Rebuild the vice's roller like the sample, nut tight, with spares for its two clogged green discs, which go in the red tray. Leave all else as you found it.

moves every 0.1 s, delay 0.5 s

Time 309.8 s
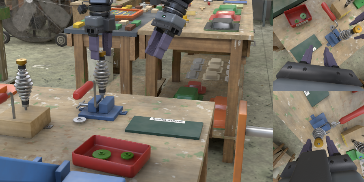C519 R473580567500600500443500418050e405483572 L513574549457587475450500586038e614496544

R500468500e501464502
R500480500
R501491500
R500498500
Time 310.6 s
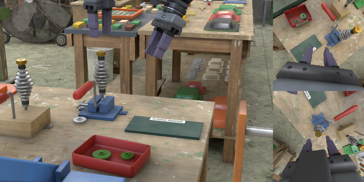C519 R473562567500600500443500418050e406462572 L513574549457587475450500587038e614496544

hold
hold
hold
hold
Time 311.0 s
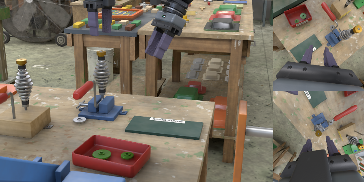C519 R473561567500600500443500418050e406462572 L513574549457587475450500586038e614496544

hold
hold
hold
hold
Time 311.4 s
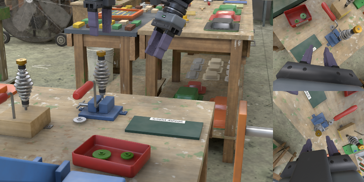C519 R473561567500600500443500418050e406462572 L513574549457587475450500586038e614496544

done
